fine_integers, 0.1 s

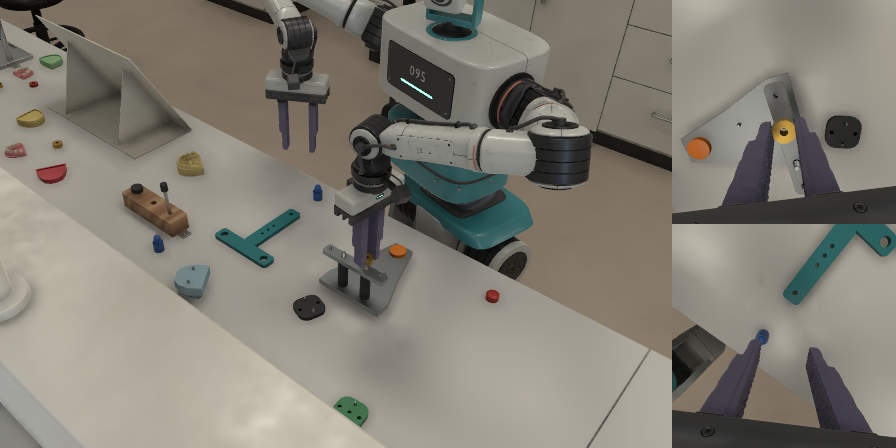R 321 -179 168, 0 0 -100, 72 -70 0, 49. L 388 175 131, 0 0 -100, 99 15 0, 23. Base. Camera 969 930 966, -44 -65 -62, -83 55 1
32070,-17914,16803,-28944,-12203,11,4902,38804,17529,13076,20490,23796,-13,2312,0,0,0

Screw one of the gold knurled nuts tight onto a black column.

32075,-17908,16808,-28946,-12204,10,4902,38812,17529,12733,20488,23790,-15,0,2,-2,-1
